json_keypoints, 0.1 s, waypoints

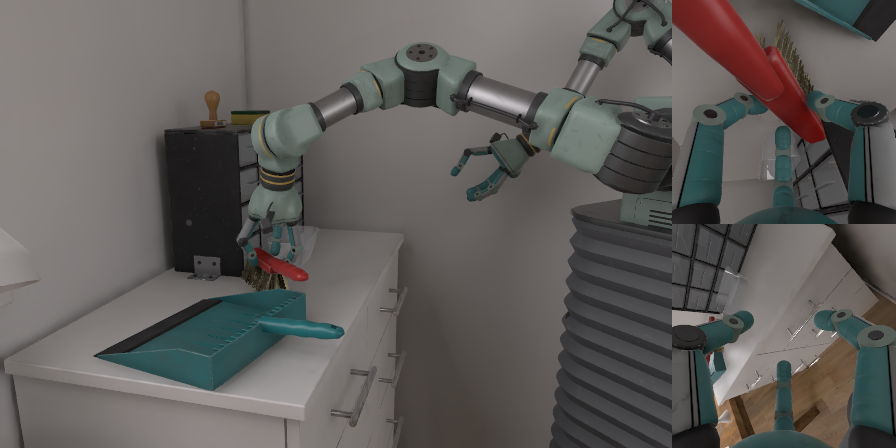R 497 107 159, 53 58 -62, -42 -45 -79, 68, tips 0 -42 146, 36 21 146, -36 21 146. L 467 618 73, 30 -3 -95, 6 100 -1, 39, tips 0 33 147, 22 -13 145, -20 -13 145. Camera -403 982 357, 84 -49 -23, -50 -87 0
{"right": {"points": [433.4, 37.3, 232.9, 515.6, 126.8, 193.2, 478.8, 87.0, 124.3], "thumb": [0.0, -41.8, 146.1], "index": [36.3, 20.7, 146.2], "middle": [-36.3, 20.9, 146.3]}, "left": {"points": [431.2, 622.1, 187.7, 468.5, 647.7, 72.7, 464.8, 588.8, 73.6], "thumb": [0.0, 32.9, 146.8], "index": [21.5, -13.1, 145.2], "middle": [-20.5, -13.1, 145.0]}}

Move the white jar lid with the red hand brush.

{"right": {"points": [433.5, 37.2, 233.1, 515.7, 126.5, 193.2, 478.1, 87.1, 124.3], "thumb": [0.0, -41.8, 146.0], "index": [36.0, 20.5, 146.3], "middle": [-36.0, 21.5, 146.3]}, "left": {"points": [434.0, 590.6, 177.6, 472.6, 603.9, 62.7, 465.4, 560.7, 63.6], "thumb": [0.0, 15.5, 141.3], "index": [18.4, -0.9, 141.5], "middle": [-20.4, -2.2, 142.9]}}
